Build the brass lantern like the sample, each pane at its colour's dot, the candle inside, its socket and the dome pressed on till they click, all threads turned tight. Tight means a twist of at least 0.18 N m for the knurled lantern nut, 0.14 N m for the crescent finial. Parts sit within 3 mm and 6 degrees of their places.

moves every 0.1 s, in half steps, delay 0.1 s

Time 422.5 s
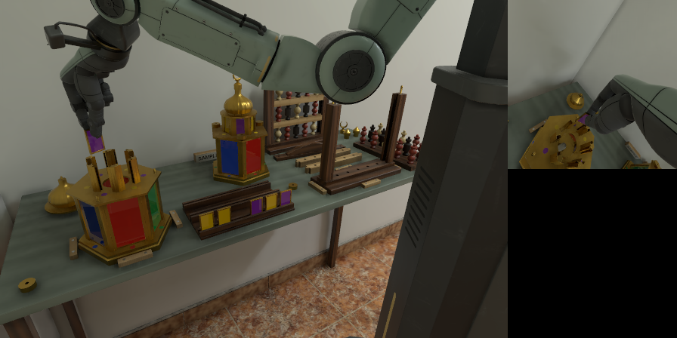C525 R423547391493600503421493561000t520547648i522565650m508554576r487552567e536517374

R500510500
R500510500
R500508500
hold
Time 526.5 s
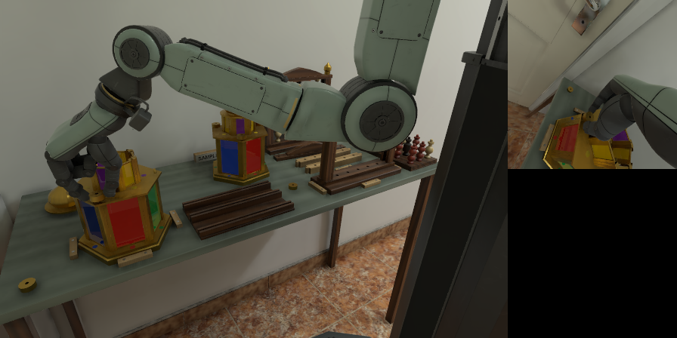C525 R431568367496598520403500477011t519534648i521576650m508552585r487550575e545531361

Rt490501500i510499500
Rt485506500i514494500
Rt487508500i513492500
Rt494509500i506492500
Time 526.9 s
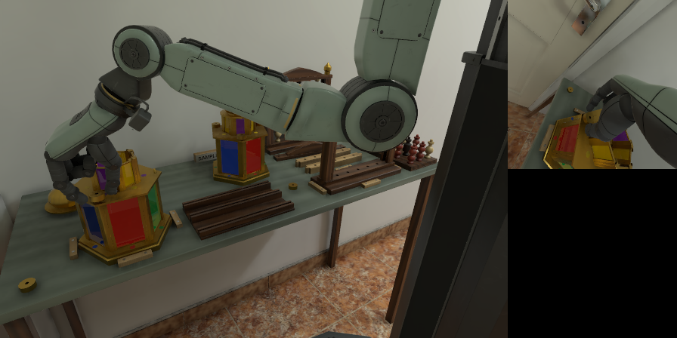C525 R431568367495598520403500477011t509534649i531576650m508552585r487550575e545531361

Rt502509500i499491499
Rt507510499i494490497
Rt509507500
Rt509505500
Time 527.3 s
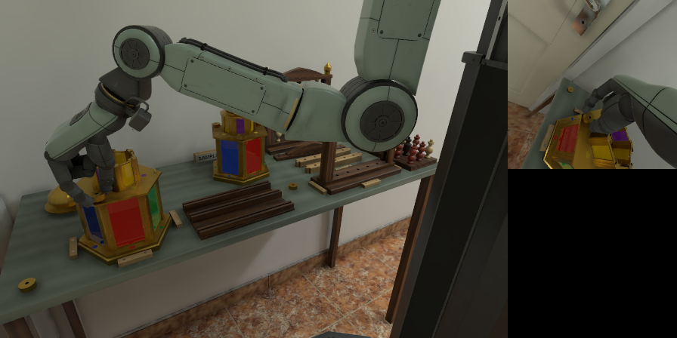C525 R431568367495598520403500477000t505543649i536566650m508552585r487550575e545531361

Rt509505499i495494498
Rt510505499i495495498
Rt511505498i494495497
Rt512506498i494494497
